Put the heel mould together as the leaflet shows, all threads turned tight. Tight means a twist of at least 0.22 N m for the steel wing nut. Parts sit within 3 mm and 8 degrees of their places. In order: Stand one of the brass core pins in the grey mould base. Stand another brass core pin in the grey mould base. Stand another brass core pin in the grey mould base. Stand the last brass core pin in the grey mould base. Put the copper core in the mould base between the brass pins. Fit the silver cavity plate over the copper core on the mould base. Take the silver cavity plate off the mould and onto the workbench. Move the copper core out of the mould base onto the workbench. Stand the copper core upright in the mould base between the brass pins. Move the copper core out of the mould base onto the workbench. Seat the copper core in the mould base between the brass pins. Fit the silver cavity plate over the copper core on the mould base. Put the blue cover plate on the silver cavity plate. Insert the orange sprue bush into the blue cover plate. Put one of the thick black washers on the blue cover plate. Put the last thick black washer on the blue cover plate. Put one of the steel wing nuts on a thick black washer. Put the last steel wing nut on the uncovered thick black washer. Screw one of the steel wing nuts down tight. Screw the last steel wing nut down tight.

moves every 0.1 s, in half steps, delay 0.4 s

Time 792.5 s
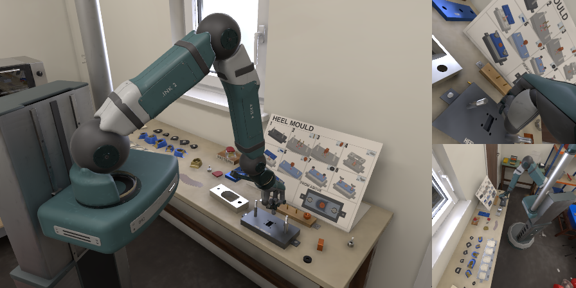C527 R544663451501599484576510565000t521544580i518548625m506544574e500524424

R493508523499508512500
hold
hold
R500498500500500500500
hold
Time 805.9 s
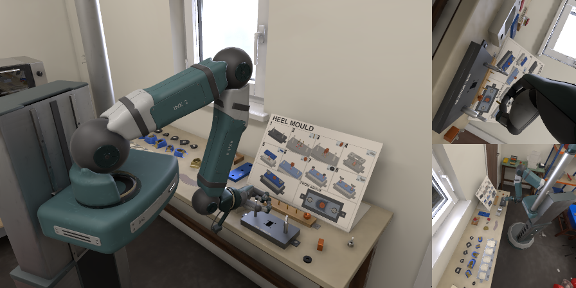C527 R541650441592536485517497598000t518539606i519553608m507545563e509544430

hold
hold
hold
R500504500
R500506502
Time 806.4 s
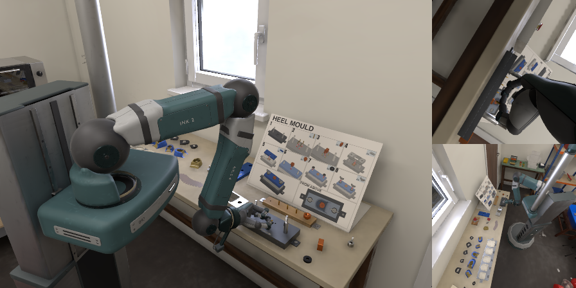C527 R542664439595527484516500599000t518539606i523552608m507545563e513561431

R500506502
R500506502
hold
hold
hold
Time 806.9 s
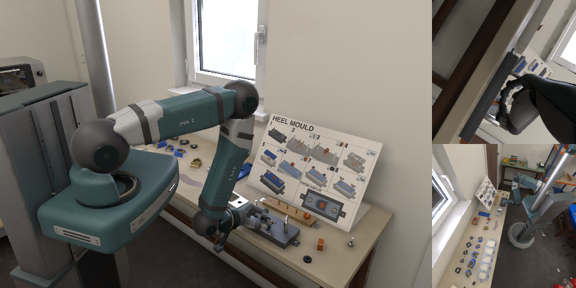C527 R542665439595528484516500599000t518539606i523552608m507545563e512562432

R498500498
Rt502506497i498493494
hold
hold
R500502500
R500504500
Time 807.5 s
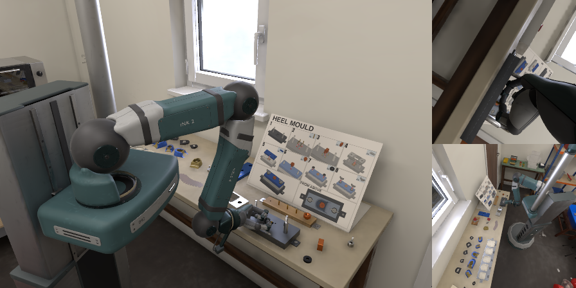C527 R541666439595528485516500599000t518539606i523552608m507545563e513563432

R500504500
R500506502
hold
hold
hold
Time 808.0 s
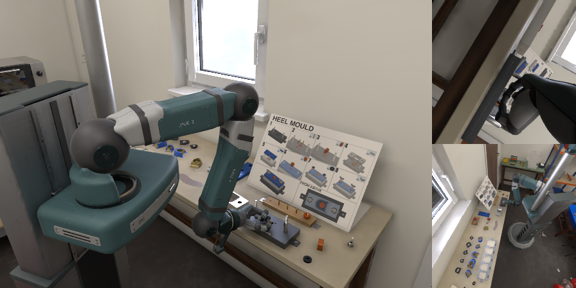C527 R541666439595528485516500599000t518539606i521552608m507545563e513563432

R500504500
R500508500
hold
hold
hold
